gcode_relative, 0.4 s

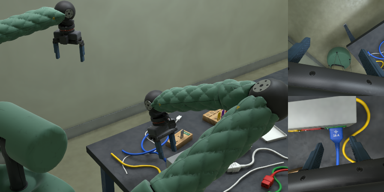R 623 -246 106, -17 -28 -94, -87 50 1, 59. L 865 268 344, 0 0 -100, 0 -100 0, 110. Camera -534 -517 1013, 83 26 -48, 30 -96 -1

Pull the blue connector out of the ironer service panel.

T1 G91 G1 X-8.3 Y-10.2 Z-31.2 A-1.1 B-0.3 C-6.4 S59.0
